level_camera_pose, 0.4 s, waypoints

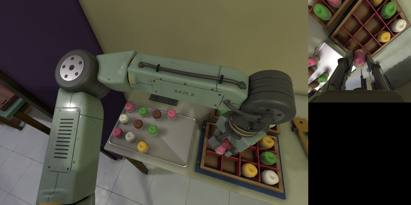R 159 462 142, -1 100 0, 45 0 -89, 37. Base. Camera 584, -10 82 56, 99 12 0
R540616286499600500545500411037 B500500500

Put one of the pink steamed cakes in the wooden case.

R564620284500600500545500411036
